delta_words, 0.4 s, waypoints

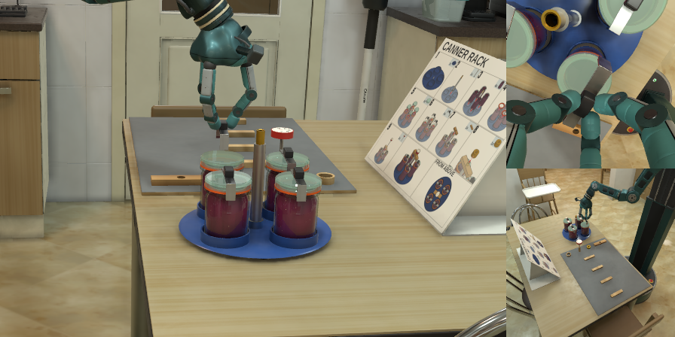R -38 336 1324, 0 100 0, -99 0 -11, 12, tips 0 -19 154, 10 6 153, -10 6 154. Base. Camera 509, 2 30 95, 100 -5 0

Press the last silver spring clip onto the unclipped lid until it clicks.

R right 2 down 7 away 1 tipaway 0 close 12t500517492i491495495m508495496 B500500500
